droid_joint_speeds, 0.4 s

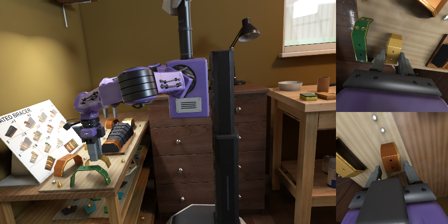R joints 95 46 74 74 -55 -94 -22, 597 -312 83, 0 0 -100, 97 -22 0, 64. L joints 122 77 47 123 63 91 20, 412 322 85, 0 0 -100, 7 -100 0, 38. Torso joints 688. Base. Camera -12 1118 444, 15 -96 -24, -99 -13 -8

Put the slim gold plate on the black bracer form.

[0.00, 0.00, 0.00, 0.00, 0.00, 0.00, 0.00, 0.32, -0.08, -0.59, 0.30, 0.02, 0.32, -0.06, 0.53, 0.62, 0.000, 0.000, 0.000, 0.000]
